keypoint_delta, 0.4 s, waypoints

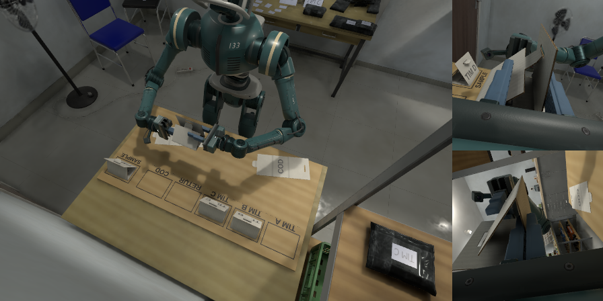R -198 831 584, 90 0 -44, 0 100 0, 1. L -139 777 572, -90 0 43, 43 -1 90, 36. Base. Camera 1050, 0 85 52, 100 0 0

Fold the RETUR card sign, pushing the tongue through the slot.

R499501500501503500501494500 L496499491498502498502502506
